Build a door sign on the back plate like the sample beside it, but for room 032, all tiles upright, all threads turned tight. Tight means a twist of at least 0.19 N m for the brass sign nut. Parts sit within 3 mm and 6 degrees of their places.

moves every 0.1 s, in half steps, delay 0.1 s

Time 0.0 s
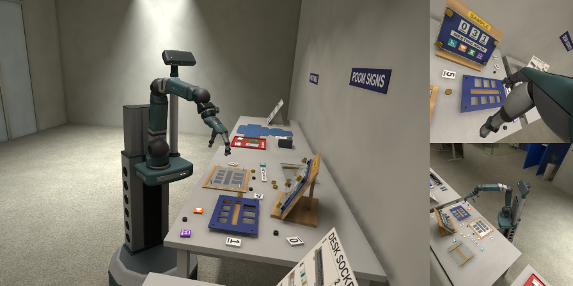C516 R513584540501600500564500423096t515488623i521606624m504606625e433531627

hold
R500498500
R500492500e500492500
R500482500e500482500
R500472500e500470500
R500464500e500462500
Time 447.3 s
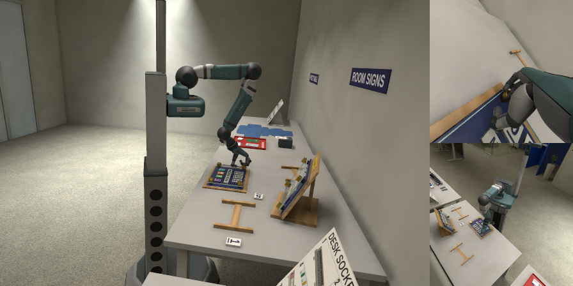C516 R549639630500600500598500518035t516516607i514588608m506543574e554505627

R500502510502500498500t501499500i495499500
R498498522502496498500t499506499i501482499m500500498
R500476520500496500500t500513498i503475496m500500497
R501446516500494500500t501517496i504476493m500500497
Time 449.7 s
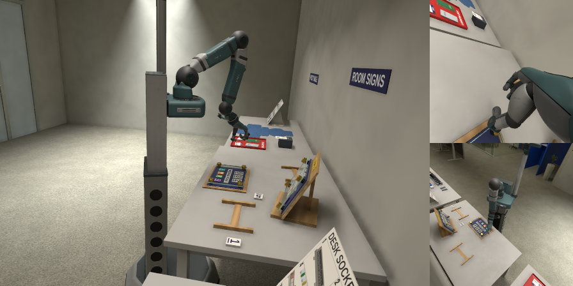C516 R546606651501600501591499541028t516517607i516577608m506543574e534467641

done
